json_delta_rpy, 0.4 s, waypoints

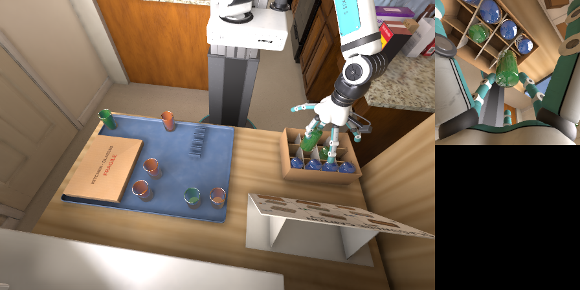R 523 340 1017, 1 0 -100, -18 -98 0, 158, tips 0 -118 127, 111 -36 129, 18 24 153, -69 95 129, -31 -9 153. Base. Camera 986 47 1552, -56 -6 -83, -14 99 2

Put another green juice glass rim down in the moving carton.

{"arm": {"position": {"x": -12.6, "y": 40.5, "z": -19.2}, "rotation": {"roll": -0.1, "pitch": 0.2, "yaw": 4.0}, "thumb": {"thumb_x": 0.0, "thumb_y": -0.1, "thumb_z": -0.1}, "index": {"index_x": 0.0, "index_y": 0.0, "index_z": 0.1}, "middle": {"middle_x": -3.9, "middle_y": -3.2, "middle_z": -1.3}, "ring": {"ring_x": -0.4, "ring_y": 0.5, "ring_z": -0.5}, "little": {"little_x": 4.6, "little_y": 2.5, "little_z": -1.2}}}
